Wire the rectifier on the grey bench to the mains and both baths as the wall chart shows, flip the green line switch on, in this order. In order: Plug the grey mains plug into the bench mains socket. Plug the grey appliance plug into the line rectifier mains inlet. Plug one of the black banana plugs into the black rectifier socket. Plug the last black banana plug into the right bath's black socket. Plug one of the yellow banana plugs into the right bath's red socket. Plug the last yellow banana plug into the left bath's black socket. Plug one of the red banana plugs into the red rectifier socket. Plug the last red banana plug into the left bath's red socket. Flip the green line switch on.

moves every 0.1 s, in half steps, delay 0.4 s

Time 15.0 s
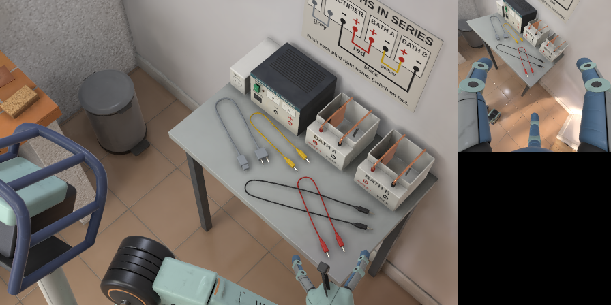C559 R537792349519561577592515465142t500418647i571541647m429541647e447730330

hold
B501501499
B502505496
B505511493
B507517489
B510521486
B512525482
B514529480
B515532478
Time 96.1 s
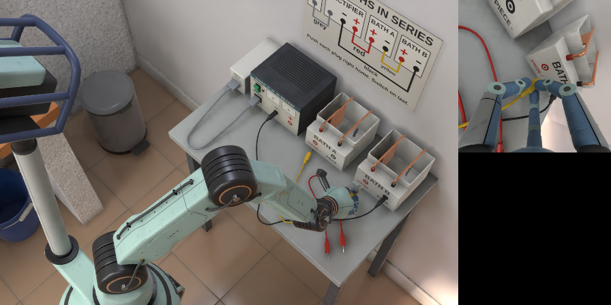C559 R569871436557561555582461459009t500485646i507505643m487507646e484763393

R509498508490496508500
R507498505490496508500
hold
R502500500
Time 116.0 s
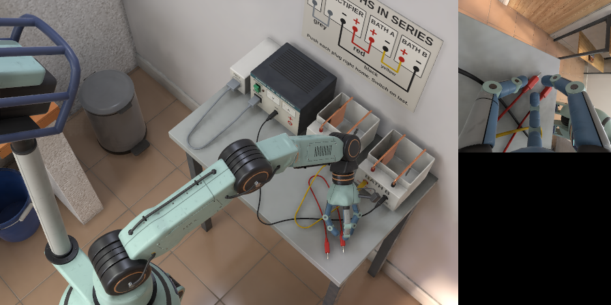C559 R560879408504571430415466460027t500478647i519511647m481511646e492793415

R498508500t500509496i487492493m513492494
R498506500t500507497i489494494m511493494
R500504500i494496497m508495496
R500504500
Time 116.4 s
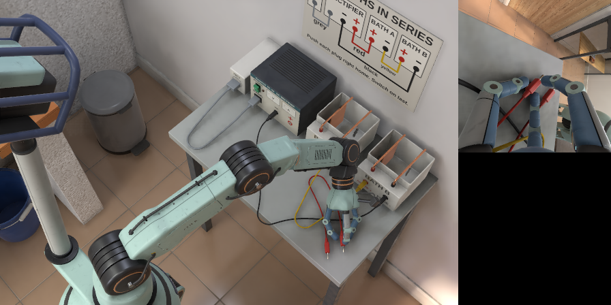C559 R560881407504571430415466460024t500481646i518510647m482511646e493794415

Rt500505499i496497499m508494496
R500506500
Rt500505498i495497498
hold
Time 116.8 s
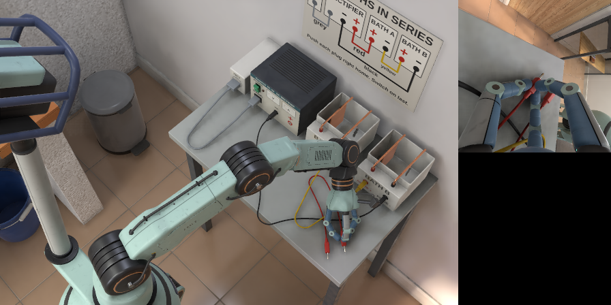C559 R560882407504571430415466460008t500486643i508505641m488508644e493794415

Rt500506498i494496498m509493495
hold
hold
hold
R498494498500496500500t500507497i494496497m510492494
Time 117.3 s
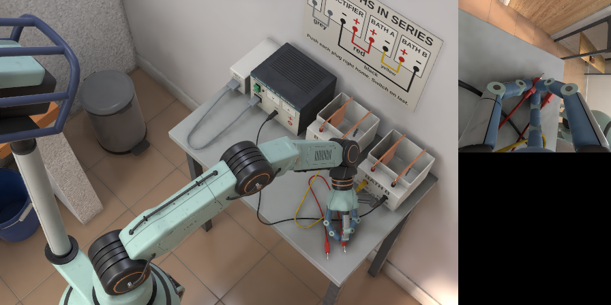C559 R560882407504571430415466460008t500487644i508505642m488509645e493795415

R498480498500490500500
R496470497498478500500t500506498i496497498m508493496
R494468499496468499500t500504499i499499500m506494497
R490468498494464499500
R489472496494464499500t500505498
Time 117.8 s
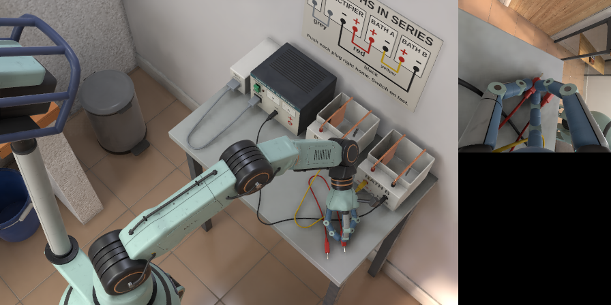C559 R560881407506571430416466459007t500487645i506504642m489508645e492794415

R489474496494462499500i499499499
R489474494494462499500
R489474494496464497500
R489474494496464497500
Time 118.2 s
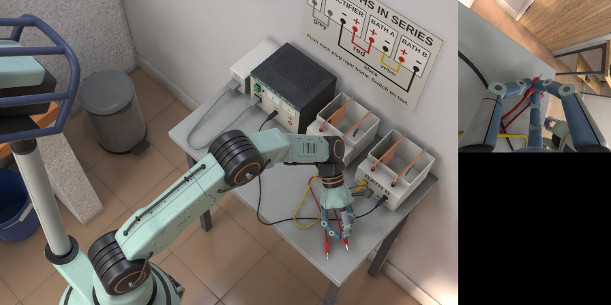C559 R559875406523568431427465441007t500486646i506503643m489508645e487782414

R489476494494464497500
R489476494494464497500
R488476498497464495500
R488476500499464496500
